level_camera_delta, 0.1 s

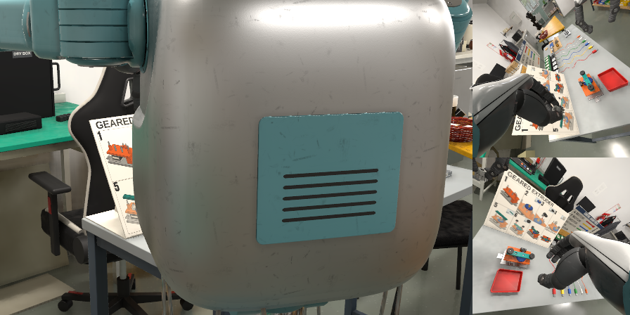R 73 269 1339, 0 100 0, -28 0 96, 38, tips 15 20 124, 21 73 125, 4 74 125. L -191 264 1344, 0 100 0, -48 0 -88, 9, tips 15 -31 125, 21 -56 126, 4 -53 125. Base. Camera 581, 1 26 97, 100 -2 0

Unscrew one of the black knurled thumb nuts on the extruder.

R500500500500500500501t500500500i500500500m500500500 L500500499500500500491t502490498i499508497m501502499 B510443563
